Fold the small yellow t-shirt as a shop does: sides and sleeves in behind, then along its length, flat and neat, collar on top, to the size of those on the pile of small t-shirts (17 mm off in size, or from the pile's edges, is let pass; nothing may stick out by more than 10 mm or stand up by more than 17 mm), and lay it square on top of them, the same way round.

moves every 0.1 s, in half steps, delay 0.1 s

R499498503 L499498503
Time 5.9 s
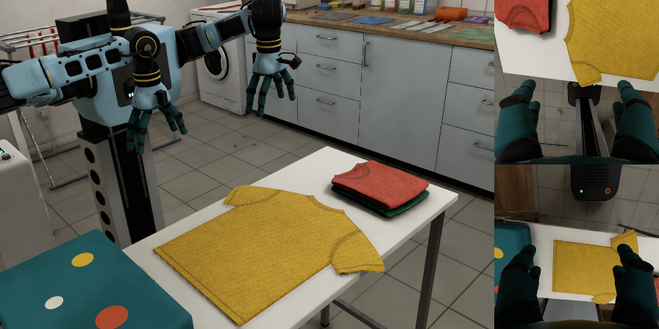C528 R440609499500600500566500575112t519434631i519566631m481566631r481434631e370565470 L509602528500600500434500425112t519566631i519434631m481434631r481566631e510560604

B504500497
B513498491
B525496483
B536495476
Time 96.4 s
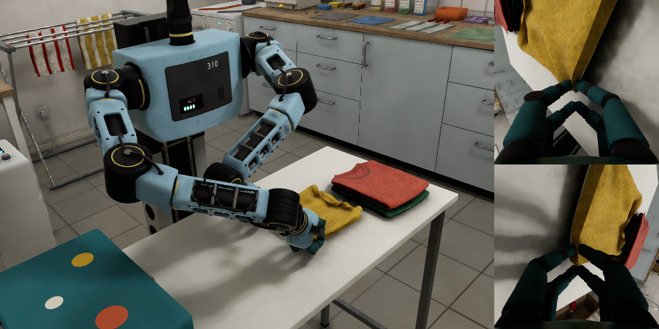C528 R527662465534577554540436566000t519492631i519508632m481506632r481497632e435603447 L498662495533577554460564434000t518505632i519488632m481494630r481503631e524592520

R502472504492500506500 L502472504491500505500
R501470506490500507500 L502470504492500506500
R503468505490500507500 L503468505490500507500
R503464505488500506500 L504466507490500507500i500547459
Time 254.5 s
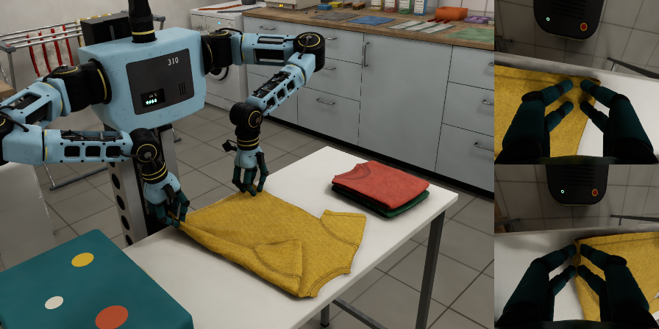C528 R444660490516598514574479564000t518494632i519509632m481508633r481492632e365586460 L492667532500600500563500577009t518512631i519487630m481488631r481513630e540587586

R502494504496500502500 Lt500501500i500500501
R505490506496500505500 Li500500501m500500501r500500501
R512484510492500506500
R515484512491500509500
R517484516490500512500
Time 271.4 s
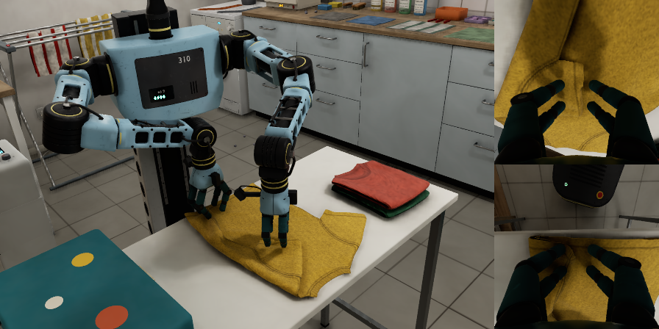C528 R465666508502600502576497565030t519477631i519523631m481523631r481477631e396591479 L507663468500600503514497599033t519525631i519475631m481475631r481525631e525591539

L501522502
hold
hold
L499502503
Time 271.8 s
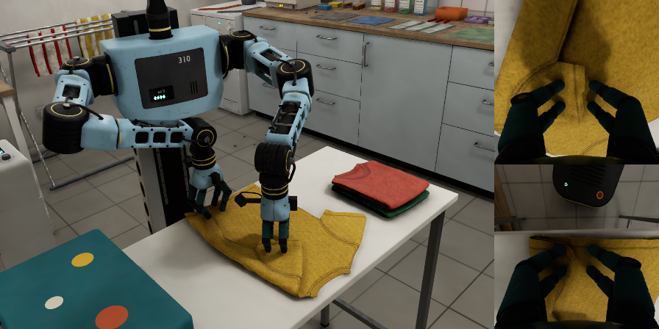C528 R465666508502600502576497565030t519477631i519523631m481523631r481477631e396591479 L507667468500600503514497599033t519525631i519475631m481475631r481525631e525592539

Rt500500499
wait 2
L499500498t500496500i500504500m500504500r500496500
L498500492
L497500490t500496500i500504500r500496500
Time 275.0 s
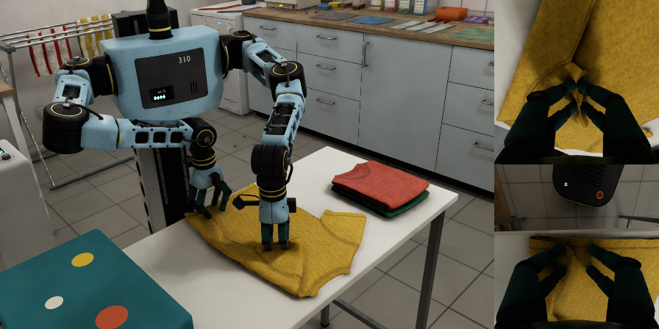C528 R465666508502600502576497565030t519477631i519523631m481523631r481477631e396591479 L507664463505600501517498599000t519507631i519492631m481496631r481512630e520591536

Rr500499500 L507464492495506487500e494476496
L506468495495506489500e497478495
L503476496495504491500e496478497
Le497490499
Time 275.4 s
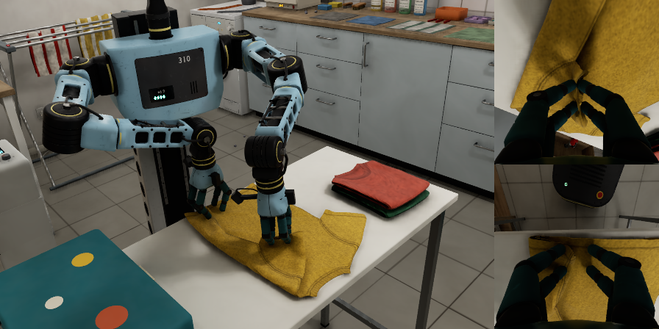C528 R465666508502600502576497565030t519477631i519523631m481523631r481477631e396591479 L508658462512599498521500598000t519507631i519492631m481496631r481512630e520587536

hold
hold
hold
hold
hold
hold
Rr500499500
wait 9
Rt500500499
Rr500500499
hold
hold
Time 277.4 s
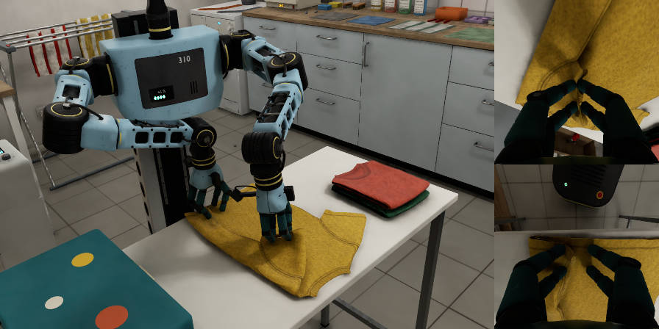C528 R465667508502600502576497565030t519477631i519523631m481523631r481477631e396591479 L508657462514599497521500598000t519507631i519492631m481496631r481512630e520587536

hold
Rt500500501r500500501
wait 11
Rt499500500r500499501
hold
hold
L507500501500504500500
L514500502500506500500
Rt501499500 L521504501500510500500
Rr500499500 L521508503500510500500
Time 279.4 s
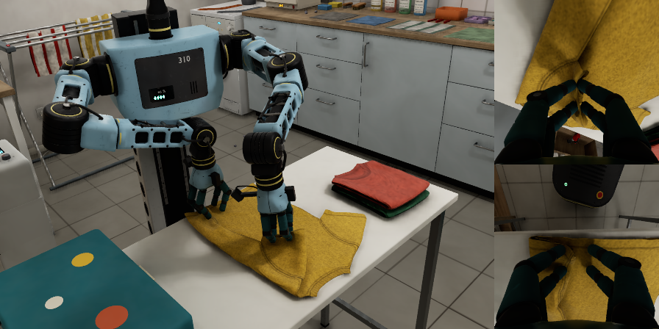C528 R465666508502600502576497565030t518477631i519523631m481523631r481477632e396591479 L510657461513599497523500597000t519507631i519492631m481496631r481512630e521587536

L520514503500510500500
L518518504501508502500
L514522506501506506500
L512526505502504508500
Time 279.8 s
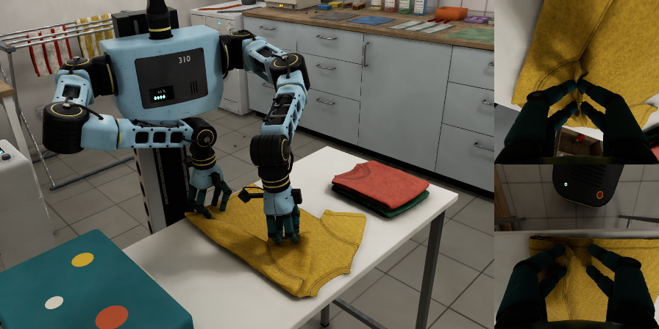C528 R465666508502600502576497565031t519476631i519523631m481523631r481477631e396591479 L513660462513599497528500596000t519507631i519492631m481496631r481512630e522589537

Rr500500499 L507526505502504508500
Rt500500501 L505524504502502508500
R498502501 L502516504
hold
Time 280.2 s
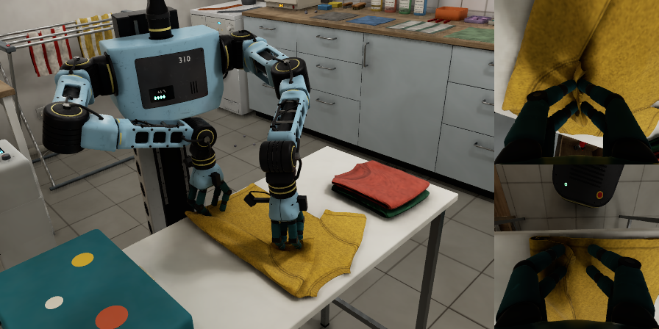C528 R465666508502600502576497565030t519477631i519523631m481523631r481477631e396591479 L514664462508600498530500595000t519507631i519492631m481496631r481512630e522591537

hold
hold
Rt500498500i500501500m500502500r500498501 L500500504501500502500t500468477i500543462m500540462r500458467
L501498506502500504500t500478485i500533475m500530475r500467478
Rr500497501 L503498510t500499496i500507494m500504494r500491495
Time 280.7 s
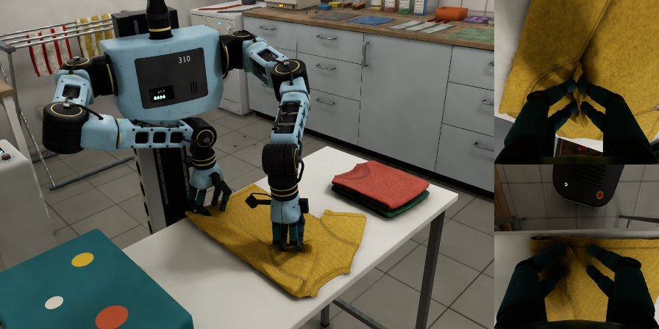C528 R465667508502600502576497565030t519477631i519523631m481523631r481477631e396591479 L514665462507600498530500595000t519507631i519492631m481496631r481512630e522592537

Rt500498500i500501500 L503498510500500504500t500515500i500486500m500482500r500510501
Rt500498500 L503498510500500504500t500517500i500482500m500479500r500514501
L502498508501500506500t500518501i500479501m500478501r500517502
Rt500498500 L500498509503500505500t500508501i500489501m500488501r500509501
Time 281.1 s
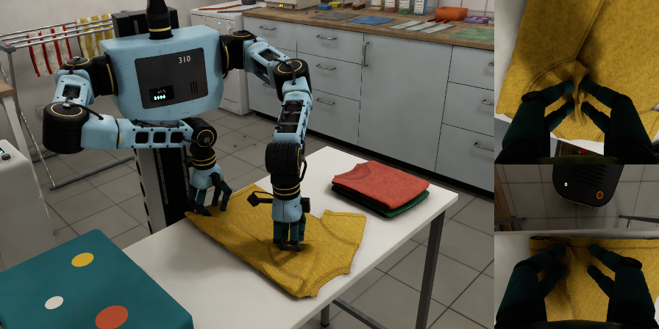C528 R465667508502600502576497565032t519476631i519524631m481524631r481476631e396591479 L515665463504600498530500595024t519521631i519481631m481481631r481520631e524592538

Rt500498500 L500498509503500505500t500501500i500497500m500497500r500503500
L501498511i500503500m500503500r500497500
Rt500498500 L503498510502500504500t500491497i500514496m500514496r500485496
L504498516t500485495i500523492m500523492r500476491
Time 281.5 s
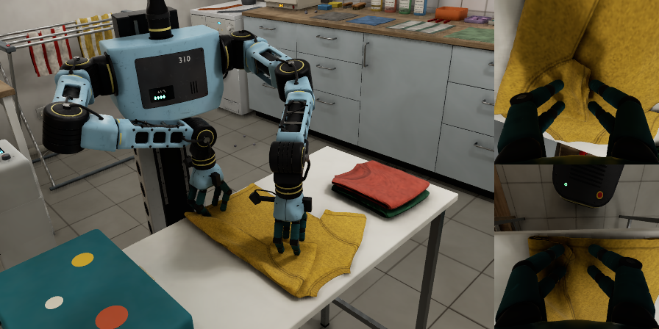C528 R465667508502600502576497565033t519475631i519524631m481524631r481476631e396591479 L515665465501600500530500595033t519525631i519476631m481475631r481524631e525592539

L506498521t500501501i500498501m500498501r500502501
Rr500497500 L507498528r500510503
R499500503 L508498529
R501494502t500500501 L508500529
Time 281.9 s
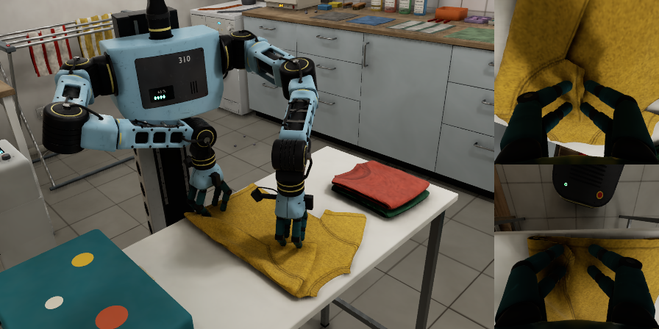C528 R465667508502600502576497565034t519474631i519524631m481524631r481475631e396591479 L516665468501600500530500595026t519523631i519480630m481480630r481520630e529591542

R502486504r500498501 L506500530r500503500
R505478506i500498500m500497499r500501500 L508498529m500499500
R510472511t500506498i500491498m500490497r500509498 L508496529e524488521
R514470515498500501500t500509497i500486496m500485496r500515496 L512486528
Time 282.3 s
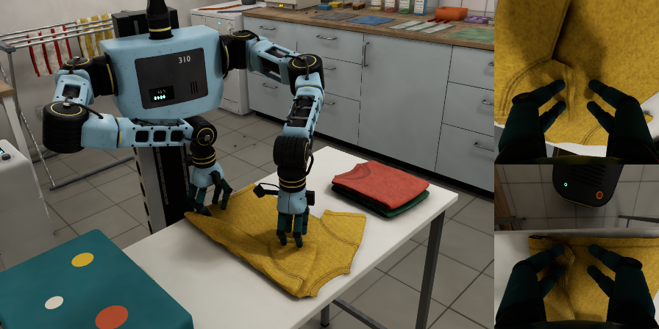C528 R466664508503600502576497565033t519474632i519524631m481523631r481474631e396589479 L517665472501600500530500595032t519524631i519476631m481476631r481524631e534590545

R518470518t500500499i500502500m500503500r500501500 L518476527
R522472520t500496501m500507502r500495501 L524468526501498502500
R526472525r500492502 L530462528
R533476530t500498501m500505501 L536462531
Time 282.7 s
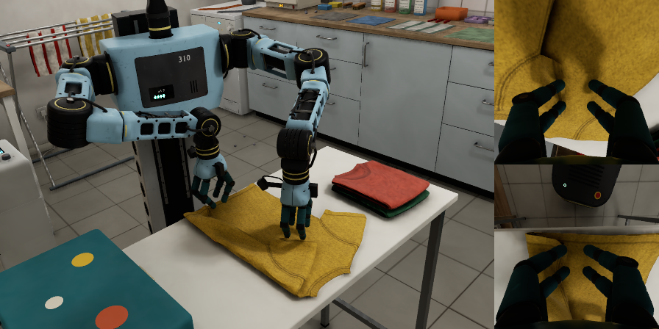C528 R469660511502600502576497565029t519476630i519521630m481521630r481478630e400587480 L521661476500600500529500596032t519524631i519476631m481476631r481524631e539587549

R539482536498500501500 L543464536500498500500
R546486542e562494520 L551468539
R550490546 L559474542500496500500
R553496547498500501500e544498516 L565484543e533488542
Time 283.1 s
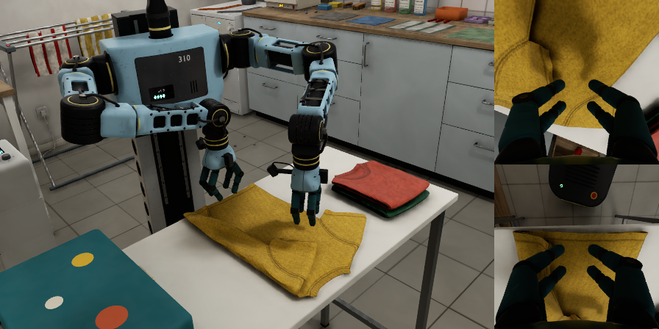C528 R476657517501600501576498565033t519475631i519524631m481524631r481476631e409587483 L528655482500600499528501596032t519524631i519476631m481476631r481524631e545585557

R557502550e568508533 L567492544502496499500
R558506551e571512538 L569502543
R559510553e567512540 L571510542
R556512552500500500500e561512541 L570518541500498500500
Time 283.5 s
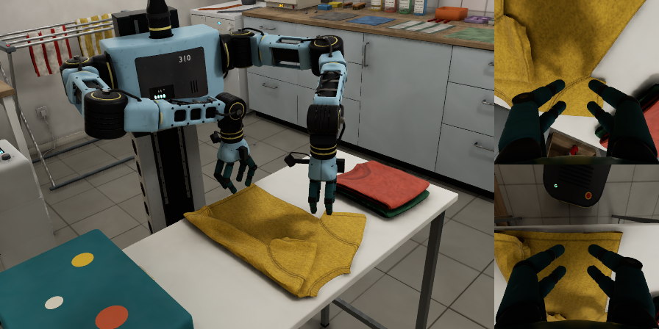C528 R485657524500600500576500565033t519475631i519524631m481524631r481475631e421588489 L539655489500600500527500596032t519524631i519476631m481476631r481524631e550583564

R553514551 L566522538
R548514545 L557524534500498500500
R542514539499500498500 L550522528502498499500
R527510527 L532514519
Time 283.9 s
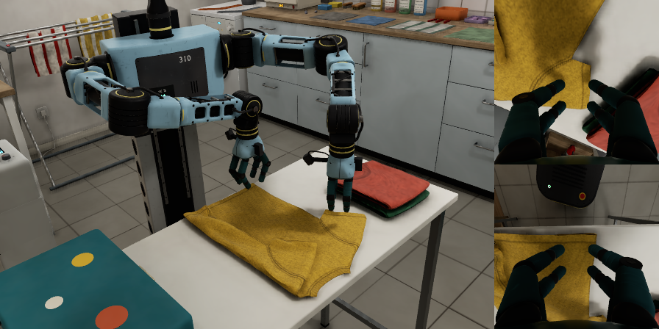C528 R494660532499600500576500565033t519475631i519524631m481524631r481475631e430590496 L550658495500600500526501597032t519524631i519476631m481476631r481524631e553585570

R514504515 L516506510
hold
hold
hold
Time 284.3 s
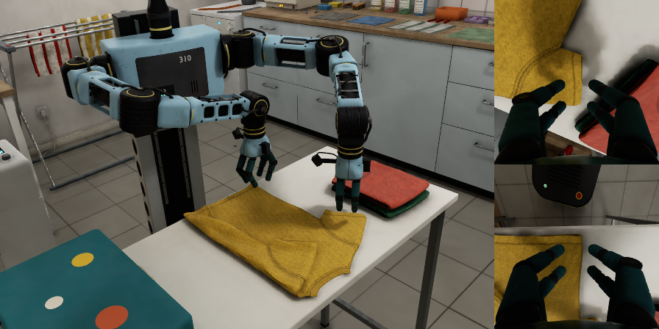C528 R497661535500600500576500565033t519475631i519524631m481524631r481475631e432591497 L554660496500600500525500597032t519524631i519476631m481476631r481524631e553586571

hold
hold
R496500500
hold
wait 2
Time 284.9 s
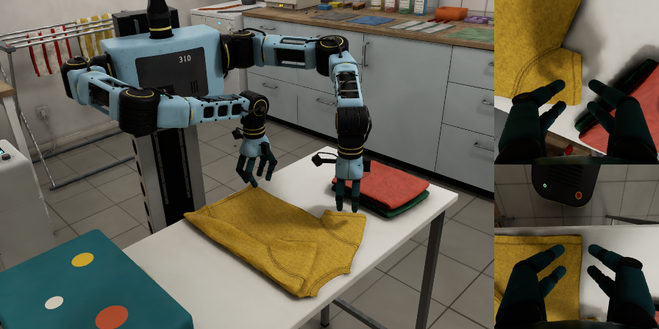C528 R497661535500600500576500565033t519475631i519524631m481524631r481475631e432591497 L554660496500600500525500597032t519524631i519476631m481476631r481524631e553586571

hold
R497504499 L498504501
R497510499 L498512501
R497516499 L496520502
R498520501 L496524502
R498524501 L496524502
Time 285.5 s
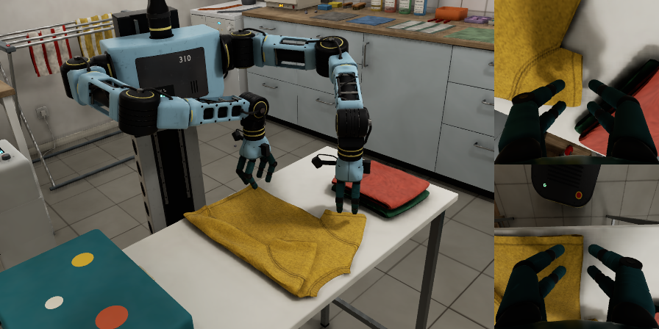C528 R497662535500600500576500565033t519475631i519524631m481524631r481475631e432592497 L554662496500600500525500597032t519524631i519476631m481476631r481524631e553587570

R498524501 L498526501
R498522501 L498524501
R498518501 L498520501
R498512501
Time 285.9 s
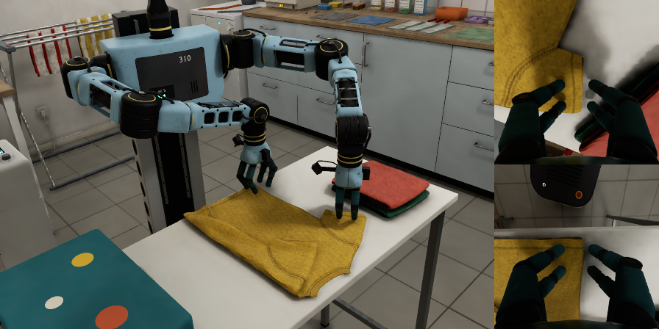C528 R497666535500600500576500565033t519475631i519524631m481524631r481475631e432594498 L554666496500600500525500597032t519524631i519476631m481476631r481524631e553589569

hold
L496502502
hold
hold
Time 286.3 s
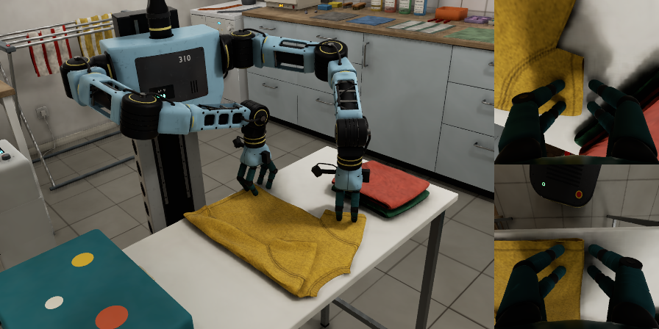C528 R497667535500600500576500565032t519476631i519524631m481524631r481475631e432594498 L554667496500600500525500597032t519524631i519476631m481476631r481524631e553589569

R495502498t500505500i500496500m500495500r500505500 L495502496t500494500i500505500m500505500r500495500
R491502496 L495500491
R489502492 L495500489t500494500i500505500m500505500
R489502492t500505500i500496500m500495500r500504500 L495500491t500494500i500505500m500505500r500495500
R489502492t500504500i500496500m500495500r500504500 L495500491t500494500i500505500m500505500r500495500
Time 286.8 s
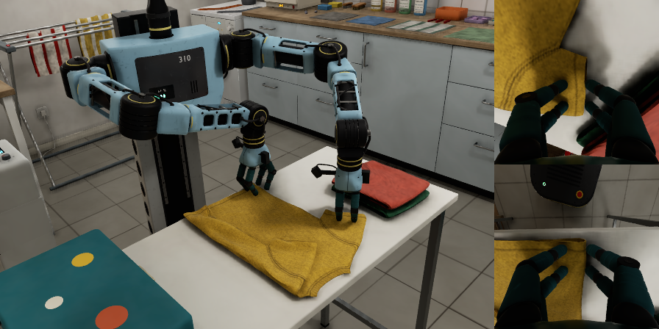C528 R496667534500600500576500565024t519481631i519521631m481520631r481480631e431594497 L553667495500600500525500597021t519518631i519481631m481481631r481520631e552589568

R490502494t500504500r500504500 L494500492t500494499i500505500m500504500
R490502494t500504500i500496500m500495500r500503500 L494500492t500494499i500505500m500504500r500495500
R490500494t500503501i500496501m500495500r500503501 L495500491t500494500i500504500m500504500r500495500
R491500496t500503501i500496500m500495500r500503501 L496500493i500504500m500504500r500495500
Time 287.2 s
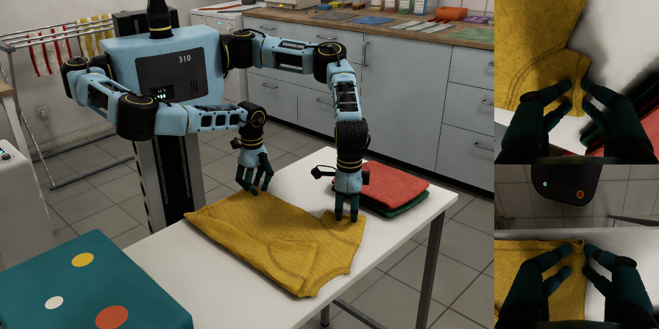C528 R495667533500600500576500565014t519486630i519517631m481515631r481485630e430594496 L553667493500600500525500597008t519511631i519487631m481486630r481515631e551590566

R491500496t500503501i500496500m500495500r500503501 Lt500496500i500504500r500495500
R494502496t500504500i500495500m500495500r500504500 L496500497t500495500i500504501m500503501r500495500
Rt500504500i500495500m500495500r500504500 Lt500494500m500503501r500495500
Rt500505500i500495500m500495500r500504500 Li500504501m500504501r500494500
